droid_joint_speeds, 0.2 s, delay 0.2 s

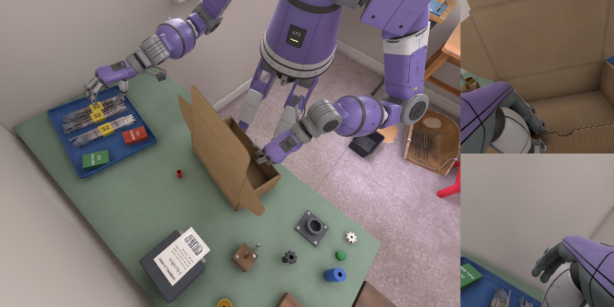R joints 2 29 14 114 -13 -40 48, 450 -445 124, 46 -26 -85, 74 -42 53, 51, tips 15 14 124, 24 80 125, 6 80 125, -10 40 66. L joints 19 40 -35 128 24 -57 43, 345 63 80, -9 -36 -93, -97 26 0, 0, tips 14 -39 124, 24 -51 125, 7 -54 125, -10 -41 58. Torso joints 468. Base. Camera 754 92 686, -51 -16 -85, -46 88 11

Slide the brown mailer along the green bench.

[0.00, 0.00, 0.00, 0.00, 0.00, 0.00, 0.00, 0.46, 0.000, 0.000, 0.000, 0.000, 0.000, 0.000, 0.000, 0.000, 0.000, 0.000, 0.000, 0.000, 0.00, 0.01, 0.00, 0.00, 0.01, 0.01, 0.00, 1.00, 0.000, 0.000, 0.000, 0.000, 0.000, 0.000, 0.000, 0.006, 0.000, 0.000, 0.000, 0.000, 0.000, 0.000, 0.000, 0.00]
